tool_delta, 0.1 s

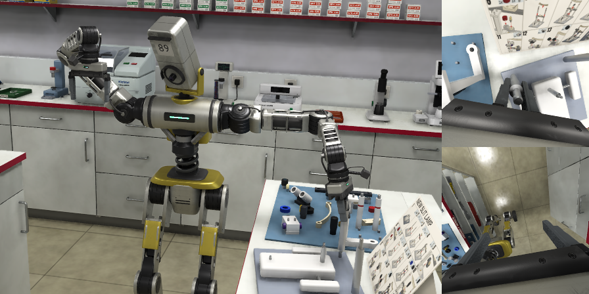R -434 363 1803, 0 100 0, -99 0 17, 110. L 429 680 1595, 23 96 -13, -51 0 -86, 22. Base. Camera 846, 1 28 96, 100 -4 0

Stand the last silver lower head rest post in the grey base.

R500500500 L499500501500500500478 B500500500
